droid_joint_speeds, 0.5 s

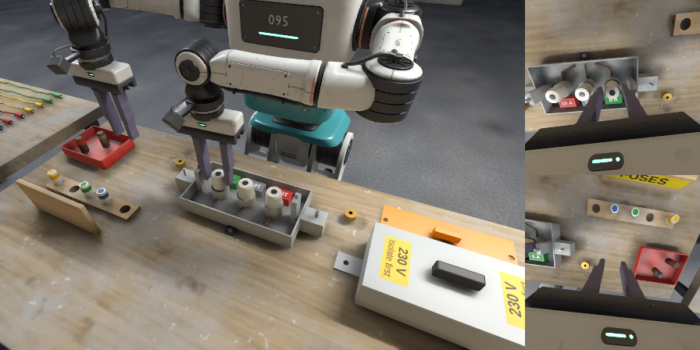R joints 108 56 -99 107 -78 93 -132, 436 -269 128, 0 0 -100, 4 -100 0, 36. L joints 90 10 -86 90 -90 94 -93, 426 -20 72, 0 0 -100, 10 -99 0, 44. Torso joints 337. Base. Camera 807 294 521, -65 -34 -68, -45 89 -2

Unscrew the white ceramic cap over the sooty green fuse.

[0.00, 0.00, 0.00, 0.00, 0.00, 0.00, 0.00, 0.72, 0.00, 0.00, 0.00, 0.00, 0.00, 0.00, 0.07, 1.00, 0.000, 0.000, 0.000, 0.000]
